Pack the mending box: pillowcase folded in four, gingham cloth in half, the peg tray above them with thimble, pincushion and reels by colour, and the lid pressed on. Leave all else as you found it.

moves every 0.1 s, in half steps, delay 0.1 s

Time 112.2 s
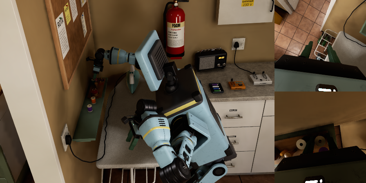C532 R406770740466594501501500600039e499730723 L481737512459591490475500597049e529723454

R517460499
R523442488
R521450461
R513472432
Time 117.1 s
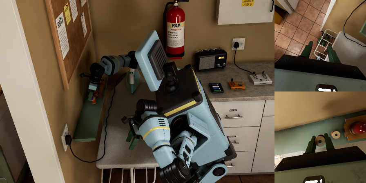C532 R412756653466594500501501600028e487717705 L481737512459591490475500597049e529723454

R508500607
R508500607502500499500
R508500607e542512543
R508500609e543510541
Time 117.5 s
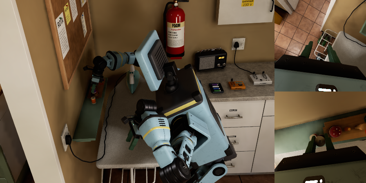C532 R414756677466594500501501600028e496721717 L481737512459591490475500597049e529723454

R508500607e541510535
R510500606e536510530
R508500607e532510526
R507498605500500500500
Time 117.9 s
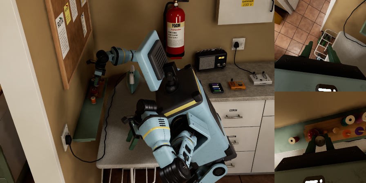C532 R416756697466594500501500600028e505724725 L481737512459591490475500597049e529723454

R508500607
R510500606
R508502603
R506506599
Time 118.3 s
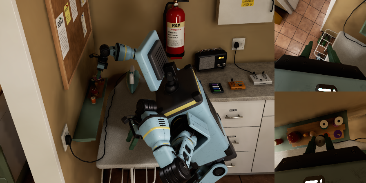C532 R417756721466594499501501600028e510726729 L481737512459591490475500597049e529723454

R505518576e509502505
R503534538
R500532511
R501520502
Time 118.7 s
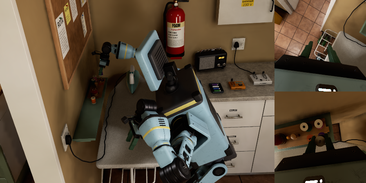C532 R419760739466594500501501600028e512727731 L481737512459591490475500597049e529723454

R500504500500498500500
hold
hold
R499502498
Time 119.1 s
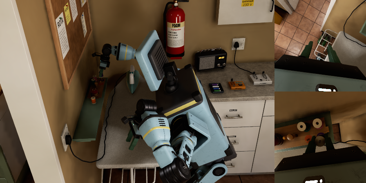C532 R419763739466594500500500600028e512729731 L481737512459591490475500597049e529723454

R499504498
R499506498
R500510500
R500512500
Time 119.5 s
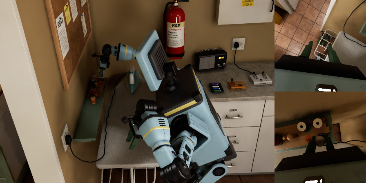C532 R419764739466594500500500600028e512729731 L481737512459591490475500597049e529723454

R500512500
R500510500
R500512500
R500512500
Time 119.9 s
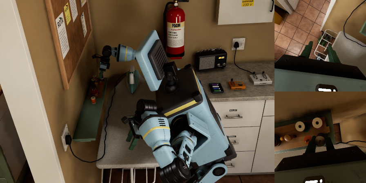C532 R419766739466594500500500600028e512730732 L481737512459591490475500597049e529723454

R500510500
R500510500
R500512500
R500512500
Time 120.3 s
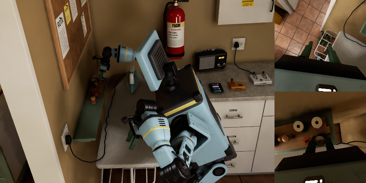C532 R419769739466594500500500600028e513731732 L481737512459591490475500597049e529723454

R500512500
R500508500
R500504500
hold
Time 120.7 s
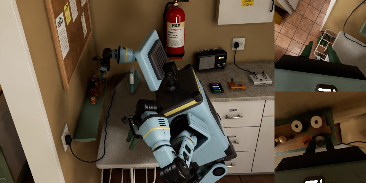C532 R419770739466594500500500600028e513732732 L481737512459591490475500597049e529723454

hold
R501504502499500498511
hold
R500502500
hold
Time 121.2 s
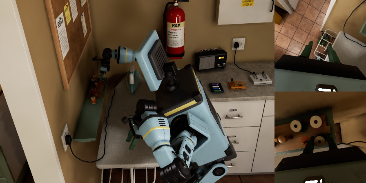C532 R419771739466594499500501600039e513732732 L481737512459591490475500597049e529723454

R506480500
R517450499
R522438484
R515454459
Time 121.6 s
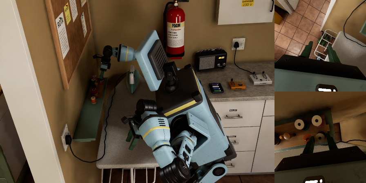C532 R421764739466594499500501600039e514731732 L481737512459591490475500597049e529723454

R503476429
R493492410e495486493
R492500402500502500503
R493502399
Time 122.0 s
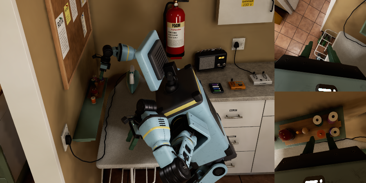C532 R421760723466594500500500600041e514728732 L481737512459591490475500597049e529723454

R492502397500500500500
R490502398
R491502400
R493502399e463486472
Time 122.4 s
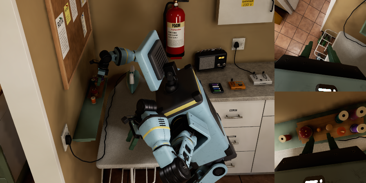C532 R420760704466594500501500600042e509726729 L481737512459591490475500597049e529723454

R493502399500500500503e464482470
R490502398e459480463
R491502400
R491502400
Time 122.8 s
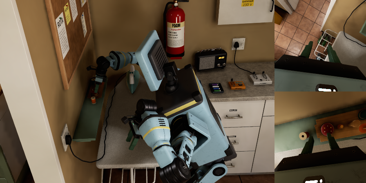C532 R418760682466594501501500600045e500723722 L481737512459591490475500597049e529723454

R493502421
R497502462
hold
R501500502
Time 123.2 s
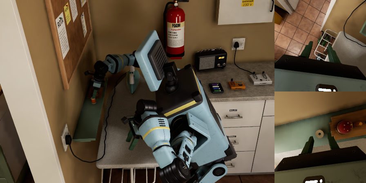C532 R417761666467594501501500600045e493721715 L481737512459591490475500597049e529723454

hold
hold
R493518499
R488536496
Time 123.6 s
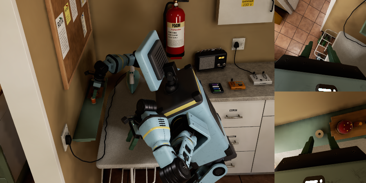C532 R417761666466594501501500600045e493721715 L481737512459591490475500597049e529723454

R486540497
R488532496e494508496
R489528500e494506496
R491526499e497508499
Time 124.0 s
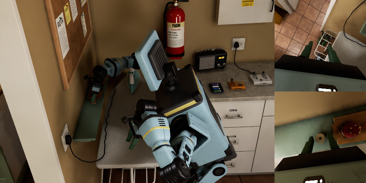C532 R414768665467594501501500600045e491724714 L481737512459591490475500597049e529723454

R494520500
hold
hold
hold
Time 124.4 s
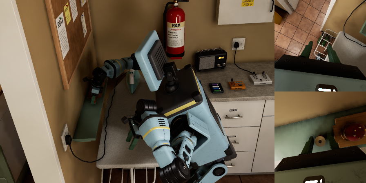C532 R412772665466594501501500600045e490725713 L481737512459591490475500597049e529723454

R500500500500500500460
R500500500500500500460
R500500500500500500461
hold
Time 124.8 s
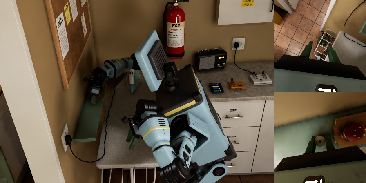C532 R412772665466594501501500600029e490725713 L481737512459591490475500597049e529723454

R502494499
R504464500
R508432503
R511426517
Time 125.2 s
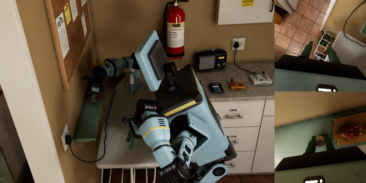C532 R413769665466594501501500600028e491724713 L481737512459591490475500597049e529723454

R510442535
R509468568e531490528
R507490595e540502540
R507498605e544512543
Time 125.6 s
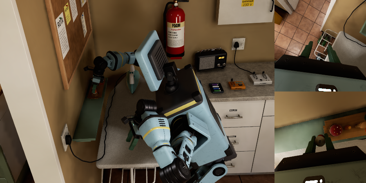C532 R415756676466594500501500600028e495720716 L481737512459591490475500597049e529723454

R507502605e539516538
R507500605e537512532
R508500607
R509500605
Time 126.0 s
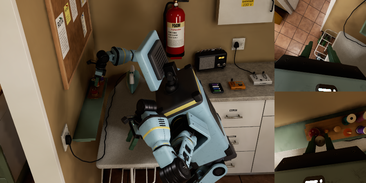C532 R417756699466594500501500600028e504723725 L481737512459591490475500597049e529723454

R508500603
R506504599
R504510587
R503524555
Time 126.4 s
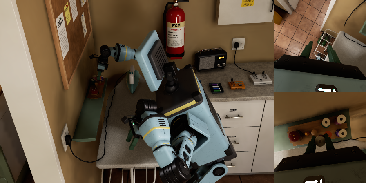C532 R419757721466594500501500600028e510726729 L481737512459591490475500597049e529723454

R502538521e512508508
R500528504
R500508500
hold
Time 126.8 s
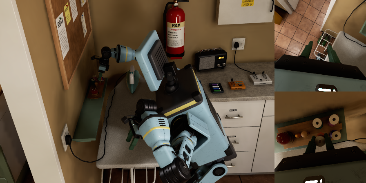C532 R419762726466594500501500600028e512728731 L481737512459591490475500597049e529723454

R500500500
hold
R497502499
R497506499
R500510500
R500510500
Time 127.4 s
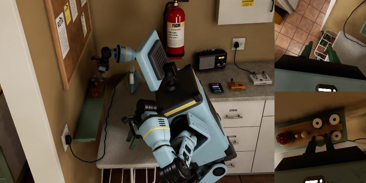C532 R419763726466594500501500600028e512728731 L481737512459591490475500597049e529723454

R500510500
R500512500
R500512500
R500512500
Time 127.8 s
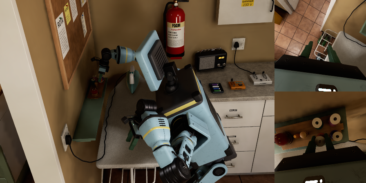C532 R419765726466594500501500600028e512729731 L481737512459591490475500597049e529723454

R500512500
R500512500
R500510500
R501510502
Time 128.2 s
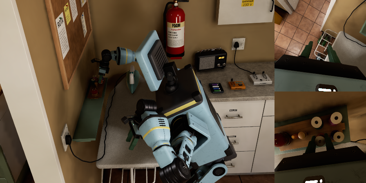C532 R418768726466594500501500600028e512730732 L481737512459591490475500597049e529723454

R501512502
R500512500
R500508500
hold
